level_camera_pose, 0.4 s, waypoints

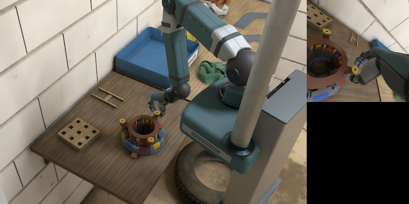R 73 1109 1118, 0 100 0, -60 0 80, 35, tips 14 21 124, 24 72 125, 6 72 125. Base. Camera 1214, 3 68 73, 100 -5 0
R518777529500600500440500580035t500500500i500500500m500500500 B500500500

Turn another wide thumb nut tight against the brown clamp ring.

R510778534500600500440500580035t501500500m499500500
